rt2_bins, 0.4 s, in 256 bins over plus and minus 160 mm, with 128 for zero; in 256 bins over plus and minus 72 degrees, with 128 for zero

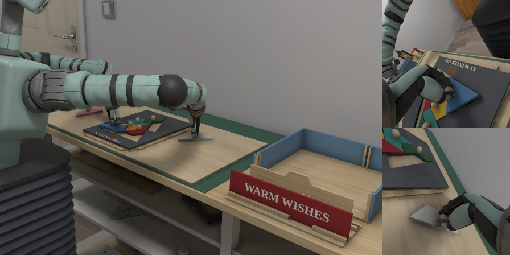R 587 -308 836, 0 1 -100, 86 51 0, 10, tips 13 26 105, 20 49 106, 6 50 106. L 429 -42 852, 5 -2 -100, 31 95 -1, 9, tips 12 -29 104, 20 -49 105, 5 -51 105. Base. Camera -553 -1265 1409, 71 61 -35, 65 -76 2

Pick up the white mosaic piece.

0 128 128 128 128 128 128 255 129 135 126 128 126 127 127 126 127 128 128 124 128 128 128 255 128 128 128 128 128 128 128 128 128 128 128 128
